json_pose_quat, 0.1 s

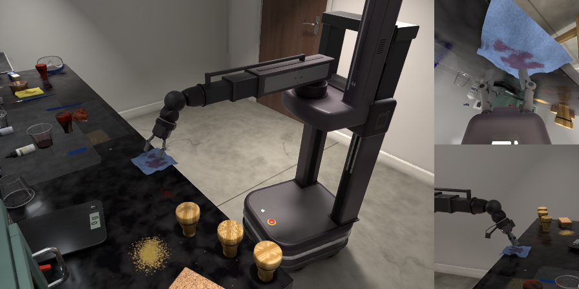R 803 129 942, 52 13 -85, -72 60 -34, 40. Camera 917 1022 1515, -32 -79 -53, -93 38 -1
{"arm": {"position": [0.803, 0.129, 0.942], "rotation": [0.271, -0.440, 0.854, -0.062], "gripper": 0.040}}

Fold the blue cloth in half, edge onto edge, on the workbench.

{"arm": {"position": [0.794, 0.127, 0.944], "rotation": [0.273, -0.504, 0.815, -0.083], "gripper": 0.044}}
